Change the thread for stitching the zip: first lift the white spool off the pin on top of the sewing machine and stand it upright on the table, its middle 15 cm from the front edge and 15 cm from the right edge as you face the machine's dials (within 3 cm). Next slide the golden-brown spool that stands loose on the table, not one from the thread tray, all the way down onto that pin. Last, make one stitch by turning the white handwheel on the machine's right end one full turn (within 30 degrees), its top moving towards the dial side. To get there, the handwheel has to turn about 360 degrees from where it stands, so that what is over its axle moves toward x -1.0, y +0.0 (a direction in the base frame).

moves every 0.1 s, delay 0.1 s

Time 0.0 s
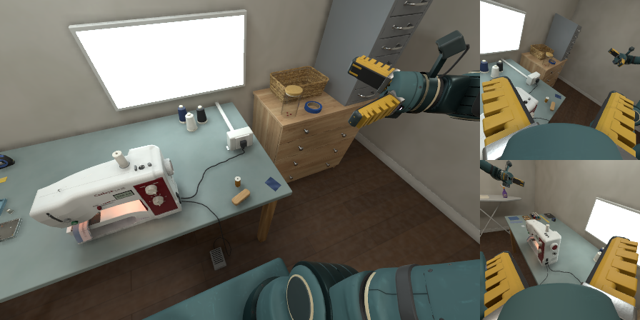C549 R551547335403507522519468593087e570516250 L384547299568507573572475436088e417517218

hold
R499500501
R497502503499500499500
R494504508499500498500
R490507514498501497500
R485510520497501496500
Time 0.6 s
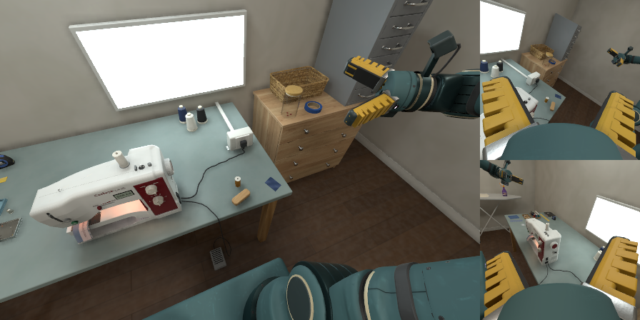C549 R549548337403509522518469593087e570516251 L384547299568507573572475436087e417517218

R480514524496501495500
R475517529496502494500
R470520532496502493500
R465524534496502492500
R461527536495502491500
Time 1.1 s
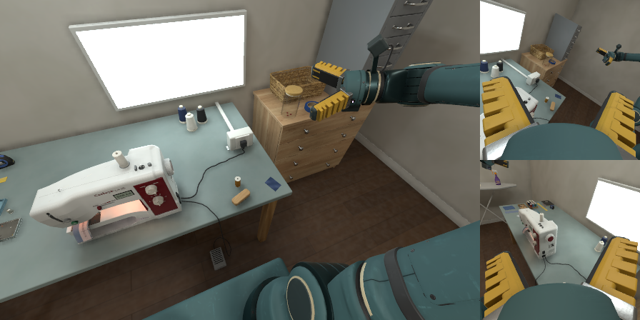C549 R537557351405521523517474595087e570515261 L384547299568507573572475436087e417517218

R456530537495502490500
R450533536496503490500
R445536534496503490500
R442537530497503490500
R437538527497503491500e488510542
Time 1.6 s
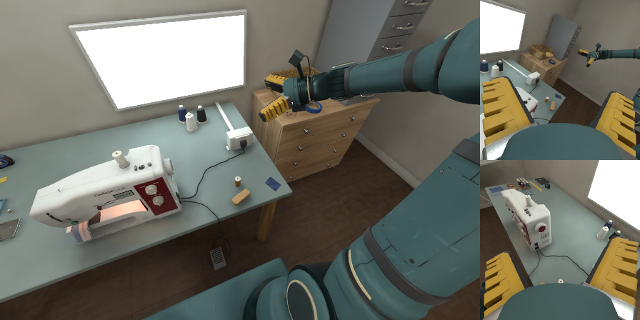C549 R511574370411539524516478596087e565516281 L384547299568507573572475436087e417517218

R435538522498503492500e489513542
R433538517498504493500e487515543
R428537511499504493500e483517543
R430534505499504494500e481519540
R429531498499504495500e480522540
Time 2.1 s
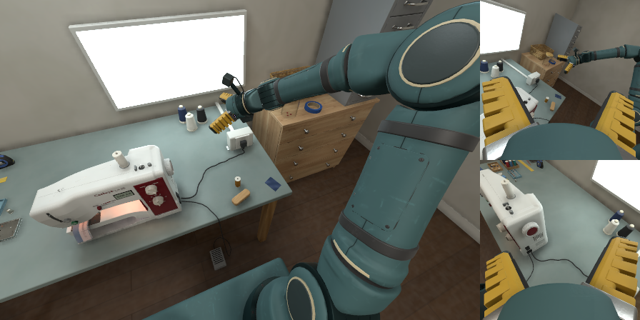C549 R476593379418551527518479596087e558524303 L384547299568507573572475436087e417517218

R431528493499505496500e479524538
R434523489499506498500e479525536
R437519484499506499500e478527534
R442515480498507499500e479528531
R448511478497507500500e479529528
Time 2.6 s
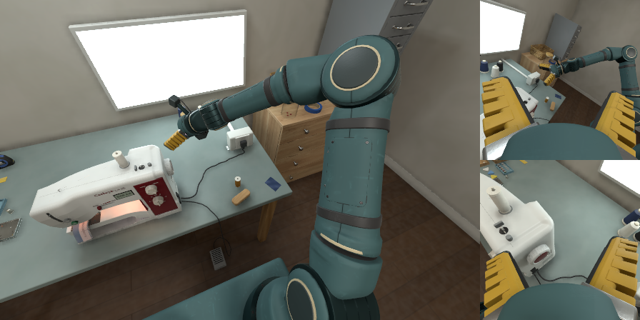C549 R441606373424556532526481595087e546536323 L384547299568507573572475436087e417517218

R452508476497507500500e479531527
R458504476497508501500e480531524
R464502476496508501500e480530520
R470500477495508501500e480528517
R475499479495508500500e481527515
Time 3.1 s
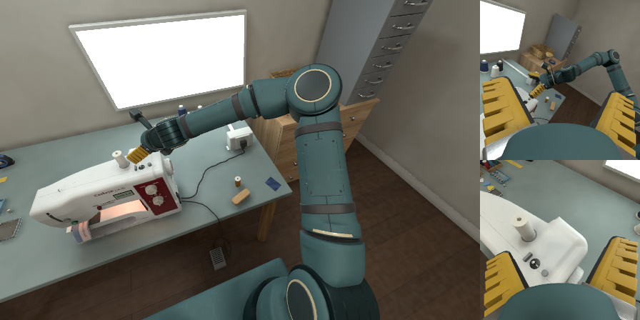C549 R419609360429558539539487591087e534551336 L384547299568507573572475436087e417517218

R479497481495508500500e483526513
R483498482495507500500e484525511
R488497484495506500500e487521508
R491497487496506500500e488519507
R493497489496505500500e489516505
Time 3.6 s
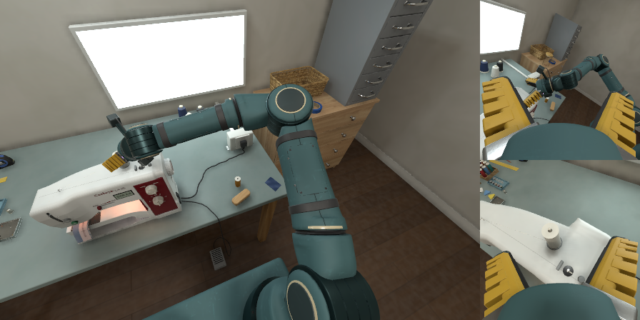C549 R410608351434562542550495586087e525564342 L384547299568507573572475436087e417517218

R494497491497504500500e491514504
R497498493497504500500e493512503
R498499495498503500500e495508502
R499500497e497505501
R499500499499501500500
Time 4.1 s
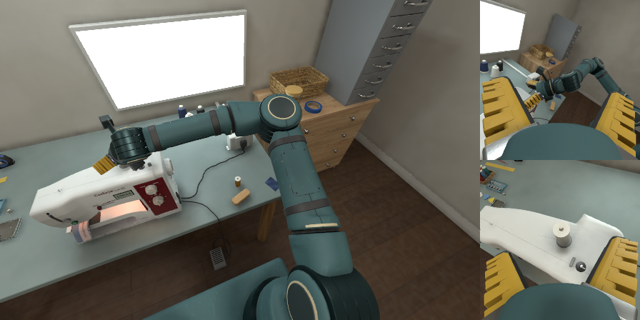C549 R408607347437565543556500583087e521571344 L384547299568507573572475436087e417517218

R500500500
R500500500500500500500
hold
R500500500500500500495
R498502501
R496505504500500500482
